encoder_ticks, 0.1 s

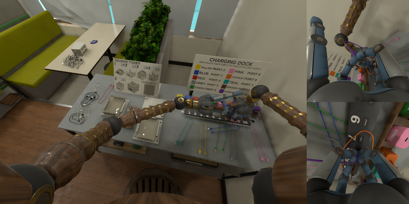R joints 84 69 -104 88 68 -75 53, 575 -626 62, 2 0 -100, 73 -68 2, 6, tips 0 -16 178, 13 1 179, 1 9 179, -15 -2 179. L joints 4 40 -77 83 123 -24 7, 508 -446 281, -10 -99 0, -99 10 0, 0, tips 0 7 161, 128 0 172, 0 -9 162, -116 0 177. Torso joints 509. Base. Head 0 54. Camera 109 -5 884, 59 0 -81, 0 -100 0
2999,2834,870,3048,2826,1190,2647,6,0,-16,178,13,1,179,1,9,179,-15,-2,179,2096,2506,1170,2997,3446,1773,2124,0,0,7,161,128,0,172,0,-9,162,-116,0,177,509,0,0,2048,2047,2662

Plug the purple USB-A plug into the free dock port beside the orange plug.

2995,2825,866,3036,2821,1197,2646,0,0,-5,172,-7,0,167,0,-11,166,6,0,167,2094,2507,1172,2995,3447,1773,2124,0,0,-3,153,129,0,171,0,8,148,-115,0,177,509,0,0,2048,2047,2663
